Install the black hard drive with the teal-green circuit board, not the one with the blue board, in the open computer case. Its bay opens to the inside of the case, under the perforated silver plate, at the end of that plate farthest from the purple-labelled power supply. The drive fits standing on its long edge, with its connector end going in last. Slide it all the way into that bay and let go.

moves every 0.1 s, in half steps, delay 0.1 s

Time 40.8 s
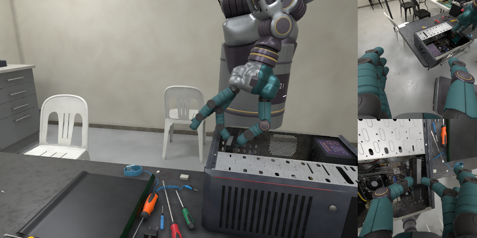C518 R544579439470595487409476532021t500473731i537624732m500522732r463638727e516399456 L687529455445554436424500565202t500620732i537383734m500383734r463383734e722384564

R498514500500500498500
R498508500t500518493m500478492
R500504500
R500498500
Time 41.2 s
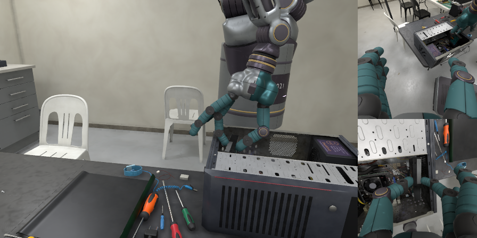C518 R544583438471595488408476532021t500474730i537624732m500522733r463638727e516402454 L687529455445554436424500566202t500620732i537383734m500383734r463383734e722384564

R500496502
hold
hold
hold
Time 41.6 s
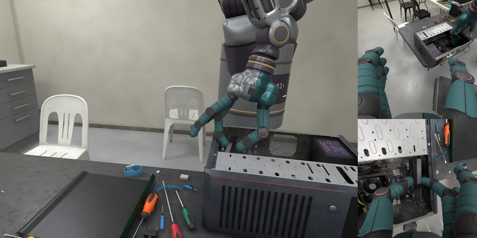C518 R544583438471595488408476532021t500474730i537624732m500522733r463638727e516402454 L687529455445554436424500566202t500620732i537383734m500383734r463383734e722384564

hold
R500494500
R500494500498500502500
R500494498
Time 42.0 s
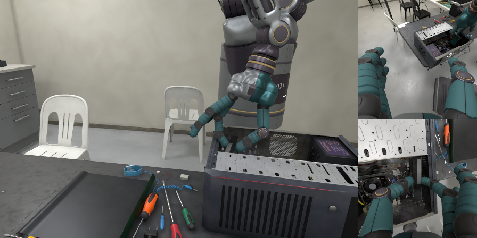C518 R544583437471595487408476532021t500474730i537624732m500522733r463638727e516402454 L687529455445554436424500566202t500620732i537383734m500383734r463383734e722384564

hold
R500492498
R500492498
R500494498
